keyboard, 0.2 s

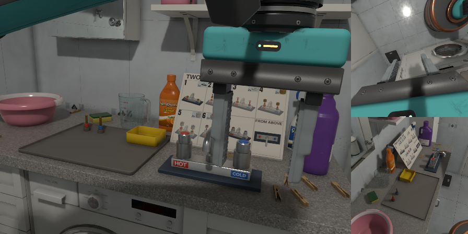R 83 105 243, 0 100 0, -92 0 40, 60. Camera 381, 1 26 97, 100 -4 0

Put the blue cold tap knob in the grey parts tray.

> d11 f3 w46
